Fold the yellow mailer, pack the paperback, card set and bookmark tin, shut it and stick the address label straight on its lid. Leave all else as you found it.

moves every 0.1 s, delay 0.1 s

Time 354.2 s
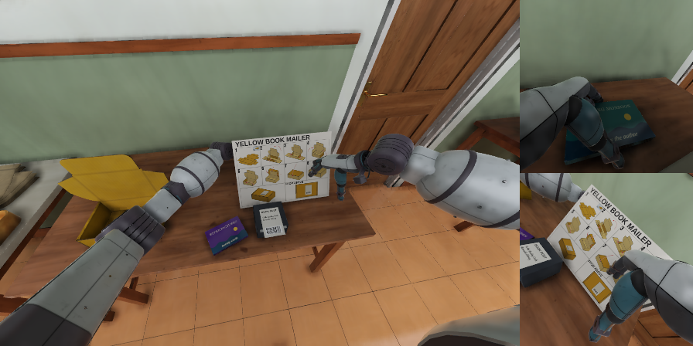C546 R565629357500600500445500583119t521486652i530629654m506630655e667573261 L497666433563578503508498400081t522511653i522375654m509446593e418611300 E491547

Lt500499500i500506500
L500501500500500500500t500495502i500507502m500500499
Lt500487503i500514503m500500496
Lt500480504i500519503
Lm500500496
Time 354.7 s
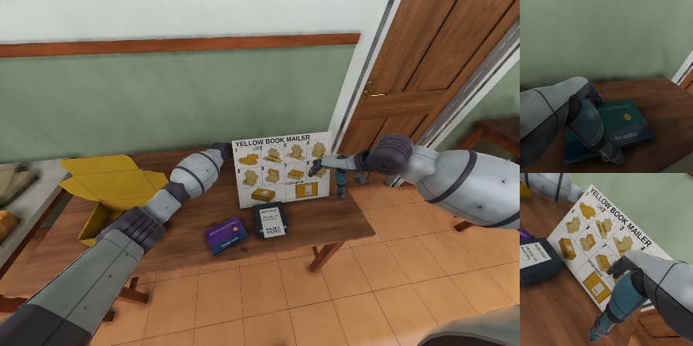C546 R565629357500600500445500583119t521486652i530629654m506630655e667573261 L497666433563578504508498400075t522508653i522380655m509446591e418612300 E491547

Lm500500496
Lm500500496
Lm500500496
hold
L500501500i501518502m500500496
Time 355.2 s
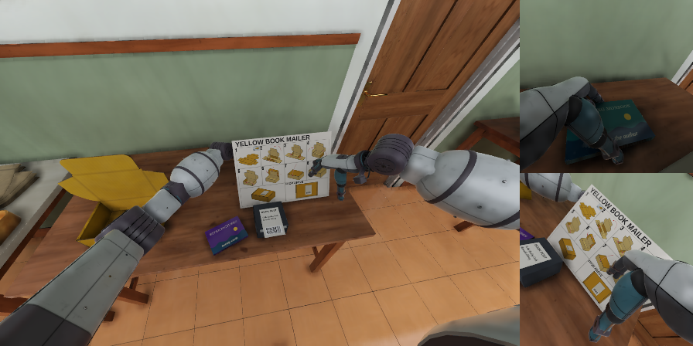C546 R565629357500600500445500583119t521486652i530629654m506630655e667573261 L497666433563578504508498400074t522508654i522380655m509446585e418612300 E491547

L500499500
L500496500m500500496
L500492500
L497485503m500499498
L492478508
